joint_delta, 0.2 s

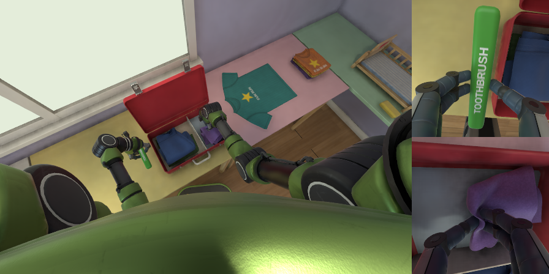R joints -19 13 61 8 -45 164, 523 -62 44, -16 -9 -98, -85 -50 18, 0, tips 0 -10 144, 12 8 146, -12 8 146. L joints 30 -14 105 40 -94 87, 365 300 138, 0 0 -100, 42 -91 0, 24, tips 0 21 145, 12 -21 146, -12 -21 146. Torso joints 761. Base. Head -6 69. Camera 88 -5 1001, 36 -4 -93, -10 -100 0

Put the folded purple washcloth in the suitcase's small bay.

R500502493501512499499t500514494i500489495m500488494 L500500500500500500485t500482493i500516494m500516494 B500500500 E501500
